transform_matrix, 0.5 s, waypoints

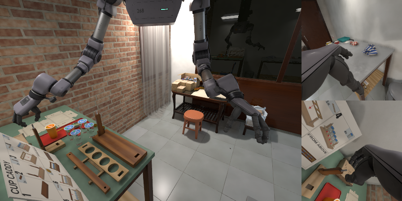R 385 -607 1021, -20 -32 -93, 86 -50 -1, 34, tips 15 22 124, 23 72 125, 5 71 125, -11 40 66, -27 38 60. L 458 353 1050, 44 -22 -87, -75 -62 -23, 96, tips 15 12 123, 26 -105 124, 5 -106 125, -16 -106 122, -40 -102 103. Base. Camera 904 75 1380, -91 -11 -40, -11 99 -3
right matrix: 0.462 0.865 -0.196 0.385 0.802 -0.502 -0.325 -0.607 -0.379 -0.007 -0.925 1.021; gripper: 0.034; thumb: 0.015 0.022 0.124; index: 0.023 0.072 0.125; middle: 0.005 0.071 0.125; ring: -0.011 0.040 0.066; little: -0.027 0.038 0.060
left matrix: 0.489 -0.751 0.445 0.458 -0.754 -0.620 -0.217 0.353 0.438 -0.230 -0.869 1.050; gripper: 0.096; thumb: 0.015 0.012 0.123; index: 0.026 -0.105 0.124; middle: 0.005 -0.106 0.125; ring: -0.016 -0.106 0.122; little: -0.040 -0.102 0.103
base: 0.000 0.000 0.000

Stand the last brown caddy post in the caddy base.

right matrix: 0.459 0.870 -0.182 0.385 0.805 -0.494 -0.328 -0.607 -0.375 0.004 -0.927 0.987; gripper: 0.023; thumb: 0.015 0.028 0.124; index: 0.021 0.064 0.125; middle: 0.005 0.065 0.125; ring: -0.012 0.041 0.065; little: -0.027 0.038 0.059
left matrix: 0.489 -0.751 0.445 0.458 -0.754 -0.620 -0.217 0.353 0.438 -0.229 -0.869 1.050
